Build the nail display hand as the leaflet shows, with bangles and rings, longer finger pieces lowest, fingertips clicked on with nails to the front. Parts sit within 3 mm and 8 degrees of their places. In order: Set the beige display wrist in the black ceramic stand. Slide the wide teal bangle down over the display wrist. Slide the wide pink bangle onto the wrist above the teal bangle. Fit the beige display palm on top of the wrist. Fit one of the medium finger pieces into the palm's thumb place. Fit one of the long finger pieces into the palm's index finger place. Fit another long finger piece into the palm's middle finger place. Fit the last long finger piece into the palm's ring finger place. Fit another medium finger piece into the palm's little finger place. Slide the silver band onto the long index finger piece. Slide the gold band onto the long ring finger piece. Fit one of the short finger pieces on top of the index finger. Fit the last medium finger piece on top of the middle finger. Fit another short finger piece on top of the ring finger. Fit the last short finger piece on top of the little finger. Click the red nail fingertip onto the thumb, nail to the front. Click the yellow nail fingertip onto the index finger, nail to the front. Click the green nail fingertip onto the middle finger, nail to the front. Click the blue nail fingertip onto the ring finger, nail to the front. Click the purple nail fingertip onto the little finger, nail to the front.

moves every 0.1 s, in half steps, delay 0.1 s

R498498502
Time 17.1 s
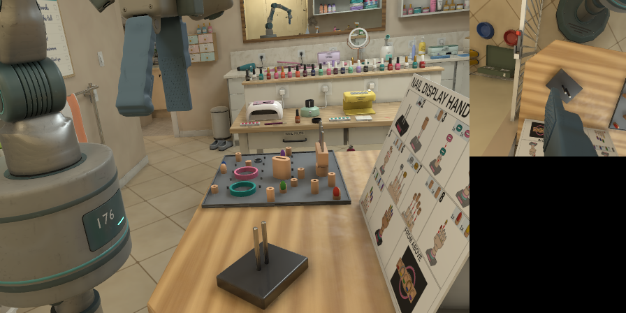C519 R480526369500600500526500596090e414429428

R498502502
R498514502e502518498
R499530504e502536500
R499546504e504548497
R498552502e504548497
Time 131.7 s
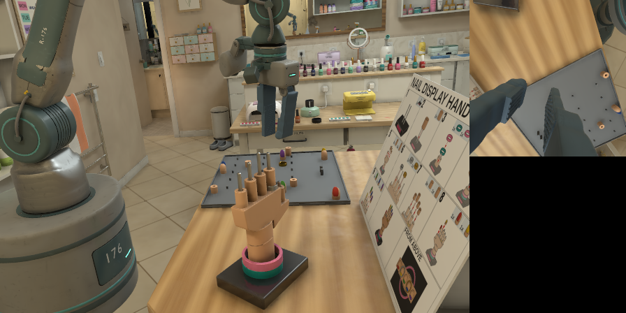C519 R514560448494600508438490578029e433455449

R515556605504512501500
R515554605504512501500
R515554605506512501500
R515554605506512501500
R515552605506512501500
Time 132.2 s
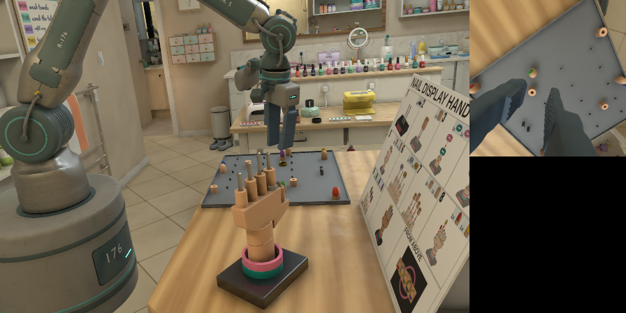C519 R518575475493599512447486584029e442461459

R515550607504510501500
R515548607504510501500
R515544609504508501500
R515538607506508501500
R513530595504506501500
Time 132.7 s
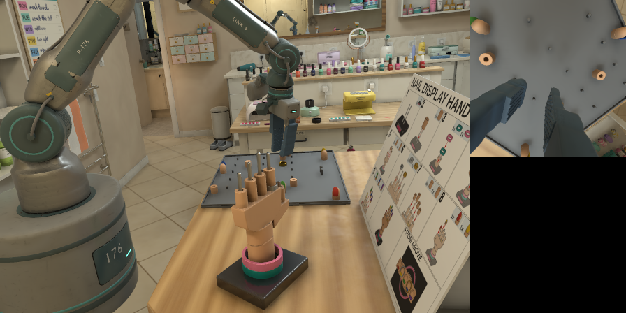C519 R523588502492599515456483588029e452470471

R511520575504506499500
R506508544
hold
R498498500
hold
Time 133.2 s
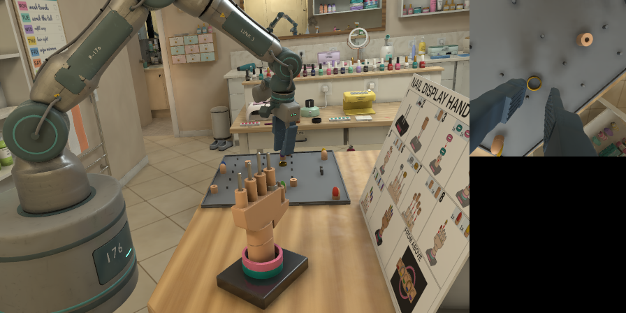C519 R525592518492598517459481589029e456476479

hold
hold
R497496496
hold
R497496496
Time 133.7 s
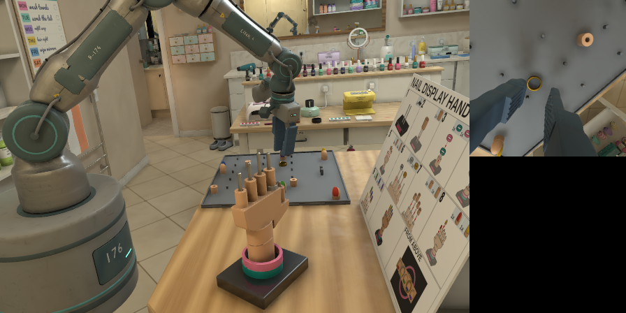C519 R525592518492598518459481589029e456476479

hold
hold
R498516498500500500497
R497536496
R497546496
R497540496
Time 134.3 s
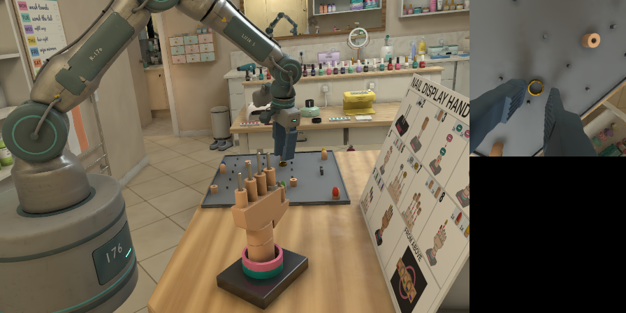C519 R525597518492598517459481589029e457478479

R496528499
R496518499
hold
hold
R498504500
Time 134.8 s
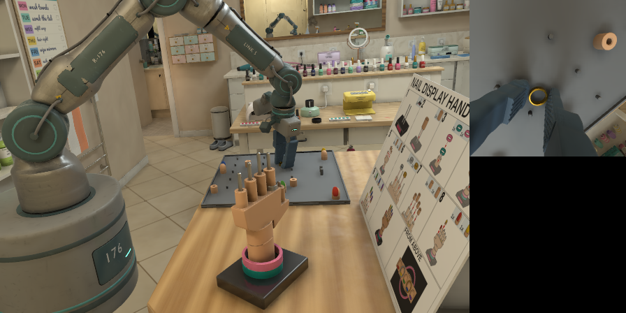C519 R525603517492598517459481589026e460481480

hold
hold
R496504501502500502496
hold
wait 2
R496502501500500500497
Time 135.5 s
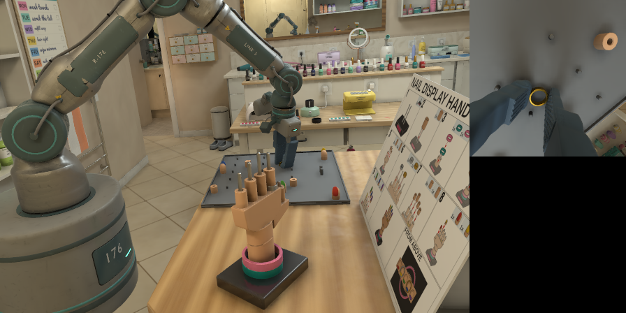C519 R525603517492598517459481589023e460481480

hold
hold
R495476493502498500500
R493450479
R489430449502496500500
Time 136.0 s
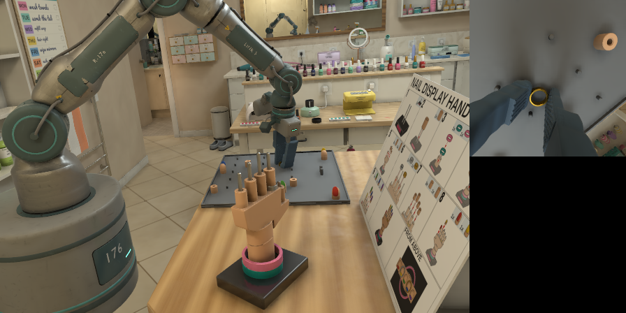C519 R525602517492598517459481589023e459480480

R481430422500494502500
R481432408500492500500
R481436406500492500500
R480438404498492500500
R478440402498492502500
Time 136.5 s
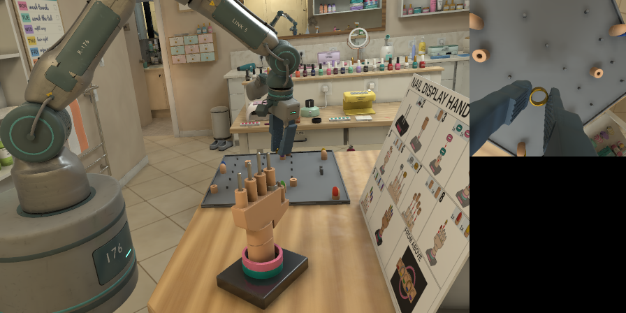C519 R522585499492598518454481587023e451468469

R478442402498490502500
R480444400498490500500
R480444400498490500500
R478444400498490500500
R478446400498488502500
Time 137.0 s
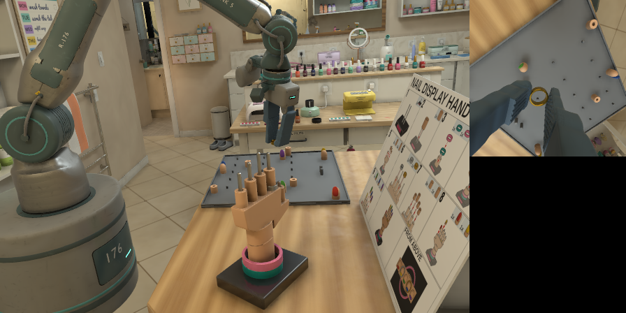C519 R517571474490598517447481583023e441460457

R480448398498488502500
R480448398498488500500
R480450398498490500500
R478450398498490500500
R480452398498490502500
